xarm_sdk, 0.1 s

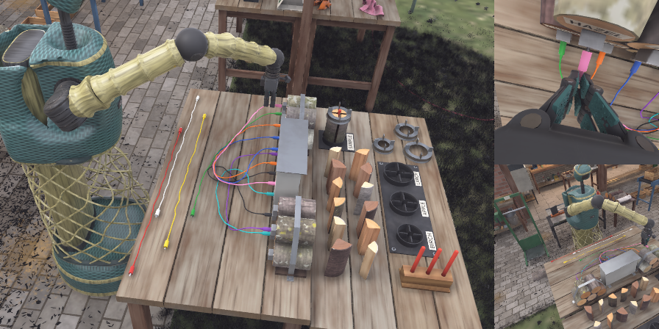R 838 179 136, -1 0 -100, -14 -99 0, 5. Base. Camera 710 -1628 1405, 2 74 -68, 100 2 5
arm.set_servo_cartesian([838.2, 179.3, 136.1, 179.8, 0.3, -8.3])
arm.set_gripper_position(39)
base.move(0.0, 0.0, 0.0)

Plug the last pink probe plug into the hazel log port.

arm.set_servo_cartesian([847.5, 178.1, 135.9, 179.8, -0.1, -8.3])
arm.set_gripper_position(0)
base.move(0.1, 0.0, 0.0)
